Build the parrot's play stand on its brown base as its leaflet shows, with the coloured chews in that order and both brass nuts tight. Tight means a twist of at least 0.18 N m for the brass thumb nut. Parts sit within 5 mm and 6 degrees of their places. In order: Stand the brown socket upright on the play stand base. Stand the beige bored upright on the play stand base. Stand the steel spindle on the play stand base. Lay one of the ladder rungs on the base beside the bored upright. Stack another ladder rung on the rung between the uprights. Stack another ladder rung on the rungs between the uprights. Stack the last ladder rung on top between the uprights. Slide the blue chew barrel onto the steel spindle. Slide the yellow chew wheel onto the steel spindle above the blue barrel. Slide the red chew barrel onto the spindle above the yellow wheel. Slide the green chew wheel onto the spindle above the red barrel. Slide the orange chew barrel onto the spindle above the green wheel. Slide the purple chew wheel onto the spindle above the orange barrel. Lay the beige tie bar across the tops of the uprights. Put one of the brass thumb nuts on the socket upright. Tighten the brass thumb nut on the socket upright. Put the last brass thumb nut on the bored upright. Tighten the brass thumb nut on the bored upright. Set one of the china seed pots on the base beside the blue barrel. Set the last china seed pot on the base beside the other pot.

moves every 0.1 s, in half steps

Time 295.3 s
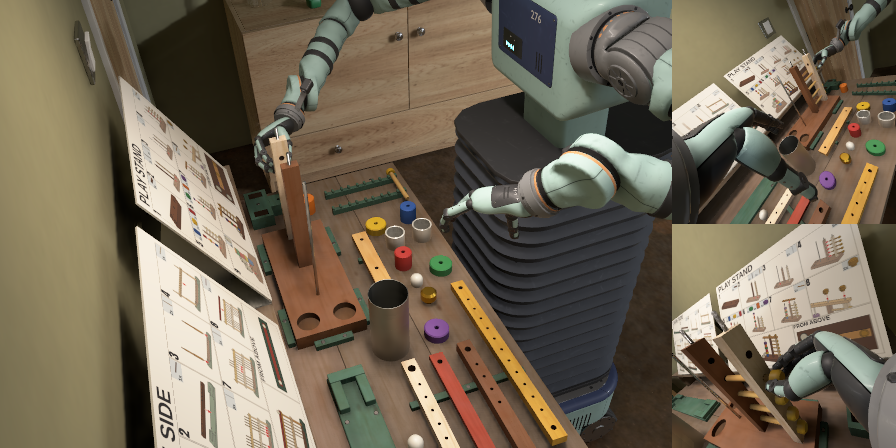C540 R454668504527533410404501472013t513523605i518549606m504549605e499631610 L538650426489595529597517483081t513510603i518411604m503410605e636629400

hold
hold
hold
R504496499502500499500
R504496499502502499500
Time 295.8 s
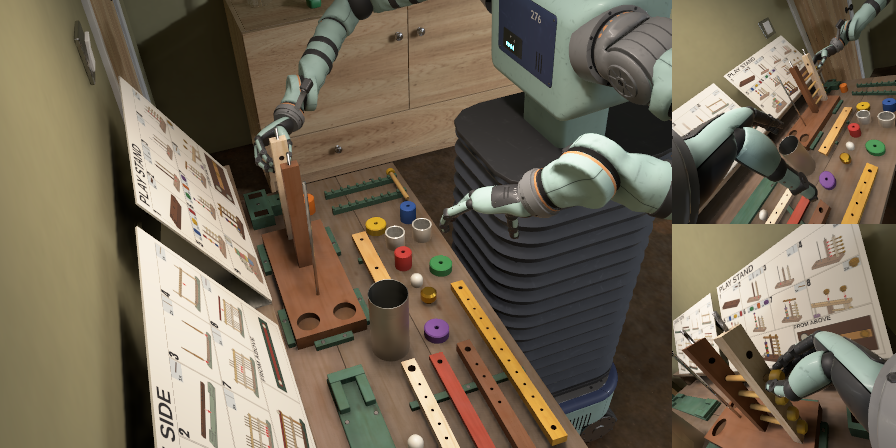C540 R454668504527534410404500471013t513523605i518549606m504549605e499630610 L538650426489595529597517483081t513510603i518411604m503410605e636629400

R505496497
R505496497
R504498495
R503498493
R502496496
